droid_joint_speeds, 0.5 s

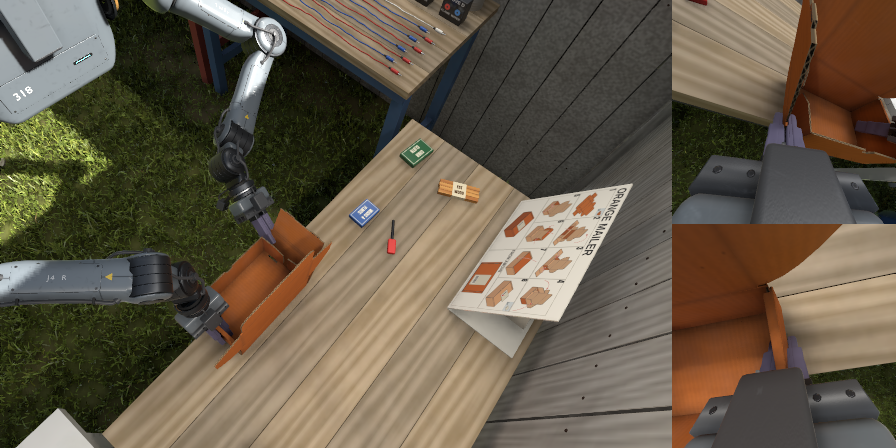R joints 75 25 -92 78 -59 -32 134, 640 -128 26, 46 0 -89, 0 -100 0, 13. L joints 41 44 -81 110 18 -52 83, 565 114 50, 85 -18 -50, 0 -94 33, 6. Torso joints 364. Base. Camera 893 -192 1025, -21 41 -89, 77 63 10

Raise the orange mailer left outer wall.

[0.00, 0.00, 0.00, 0.00, 0.00, 0.00, 0.00, 0.96, -0.32, 0.23, 0.20, -0.07, 0.05, 0.87, 0.73, 0.79, 0.002, 0.000, 0.000, 0.000]
